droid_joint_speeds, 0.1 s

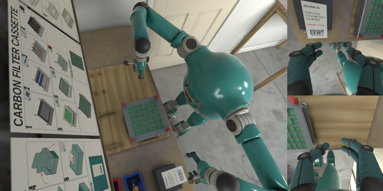R joints 109 87 -53 127 -67 101 -12, 389 -233 173, -1 1 -100, -14 -99 0, 30, tips 0 -24 145, 12 24 146, -12 23 146. L joints 32 99 23 119 -56 95 -52, 370 306 186, 0 -33 -94, -14 -93 33, 67, tips 0 43 145, 12 -41 147, -12 -41 146. Torso joints 369. Base. Camera 666 201 1004, -27 -32 -91, -90 42 11

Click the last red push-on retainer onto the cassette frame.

done
